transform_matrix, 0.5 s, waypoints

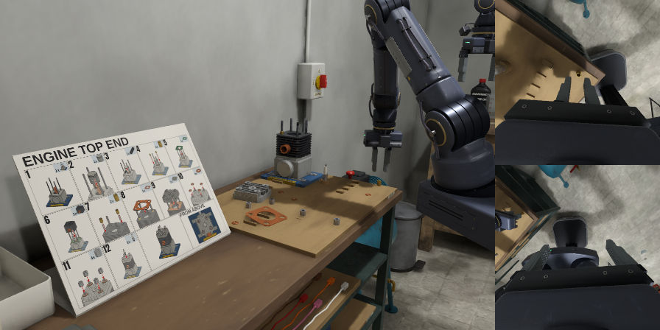R 341 -125 1209, 0 0 -100, 0 -100 0, 110. L 390 167 924, 0 0 -100, -41 -91 0, 24. Base. Camera -724 959 1298, 92 -28 -27, -29 -96 0
right matrix: 1.000 0.000 -0.003 0.341 0.000 -1.000 -0.001 -0.125 -0.003 0.001 -1.000 1.209; gripper: 0.110
left matrix: 0.913 -0.407 -0.001 0.390 -0.407 -0.913 0.005 0.167 -0.003 -0.004 -1.000 0.924; gripper: 0.024
base: 0.000 0.000 0.000

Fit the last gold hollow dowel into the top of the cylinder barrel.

right matrix: 1.000 0.000 -0.002 0.340 0.000 -1.000 0.000 -0.125 -0.002 0.000 -1.000 1.209
left matrix: 0.914 -0.406 -0.001 0.389 -0.406 -0.914 0.003 0.165 -0.002 -0.003 -1.000 0.885
